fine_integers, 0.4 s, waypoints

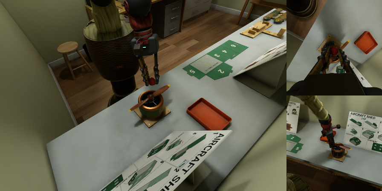R 550 127 156, 25 7 -97, 43 89 17, 28. Base. Camera 965 8 567, -63 11 -77, 26 96 -7
55039,12668,15559,6802,28288,1791,2790,0,0,0

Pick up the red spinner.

60363,10240,17539,2444,31039,205,0,-7,-2,-4
